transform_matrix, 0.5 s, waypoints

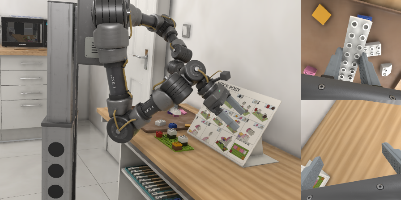R 502 -346 252, 75 -22 -63, -43 -89 -19, 110. L 391 331 93, 0 1 -100, -93 -36 0, 30. Base. Camera 112 -1443 566, 9 97 -24, 99 -7 7
right matrix: 0.512 -0.425 0.746 0.502 -0.407 -0.885 -0.225 -0.346 0.756 -0.189 -0.626 0.252; gripper: 0.110
left matrix: 0.361 -0.933 0.001 0.391 -0.933 -0.361 0.009 0.331 -0.008 -0.004 -1.000 0.093; gripper: 0.030
base: 0.000 0.000 0.000

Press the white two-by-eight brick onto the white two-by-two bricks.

right matrix: 0.512 -0.425 0.747 0.502 -0.408 -0.885 -0.224 -0.346 0.756 -0.190 -0.626 0.252
left matrix: 0.369 -0.929 0.002 0.387 -0.929 -0.369 0.006 0.135 -0.005 -0.004 -1.000 0.108; gripper: 0.000
